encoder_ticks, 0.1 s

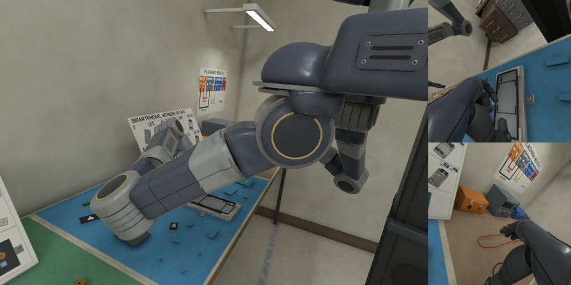R joints 86 34 -82 120 4 -74 41, 482 -360 120, 32 -12 -94, 82 -46 33, 96, tips 15 -12 123, 21 106 124, 4 106 125, -13 107 122, -28 104 102. L joints 35 58 -78 89 91 -85 -87, 418 47 58, 18 -11 -98, 66 75 4, 19, tips 17 -23 106, 17 -71 108, 7 -43 74, -10 -41 66, -21 -39 59. Torso joints 567. Base. Camera -62 542 434, 64 -72 -28, -73 -68 8
3029,2440,1118,3415,2096,1208,2513,96,15,-12,123,21,106,124,4,106,125,-13,107,122,-28,104,102,2451,2712,1166,3059,3086,1081,1057,19,17,-23,106,17,-71,108,7,-43,74,-10,-41,66,-21,-39,59,567,0,0,2048

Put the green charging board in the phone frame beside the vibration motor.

3028,2441,1118,3415,2096,1207,2513,96,15,-12,123,21,106,124,4,106,125,-13,107,122,-28,104,102,2548,2673,1172,3103,3036,1143,1130,20,16,-23,107,17,-72,108,7,-43,74,-10,-41,65,-22,-40,59,567,0,0,2048
